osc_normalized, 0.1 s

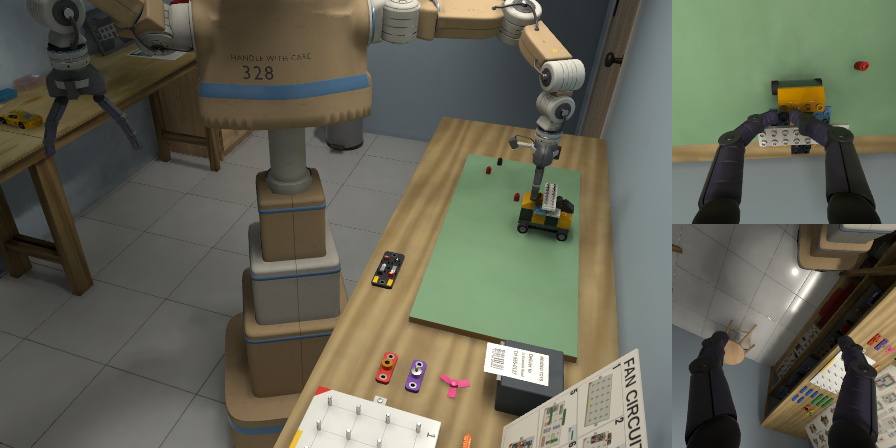R 403 -369 435, 0 0 -100, 0 100 0, 126, tips 0 -74 146, 0 74 147. L 225 613 139, 0 0 -100, -86 51 0, 10, tips 0 13 146, 0 -13 146. Base. Camera 1369 -84 892, -81 13 -57, 16 99 0

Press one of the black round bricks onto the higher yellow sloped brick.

[0.000, 0.000, 0.000, 0.000, 0.000, 0.000, -1.00, 0.000, 0.000, 0.000, 0.000, 0.000, 0.000, 0.001, 0.005, -0.005, 0.000, 0.000, 0.000, 1.00, 0.000, 0.000, 0.000, 0.000, 0.000, 0.000, 0.000, 0.000, 0.000]
